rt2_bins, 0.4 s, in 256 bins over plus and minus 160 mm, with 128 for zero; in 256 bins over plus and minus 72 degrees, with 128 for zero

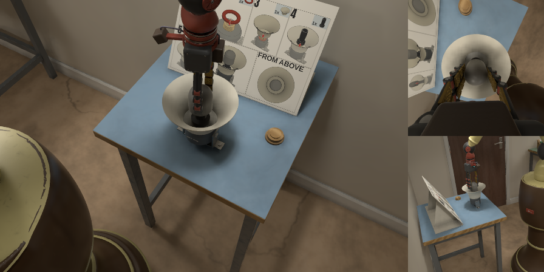R 362 -397 168, 0 0 -100, -100 -1 0, 56. Camera -170 -491 795, 56 9 -83, 17 -99 1

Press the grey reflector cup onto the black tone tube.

0 128 128 126 128 128 128 116
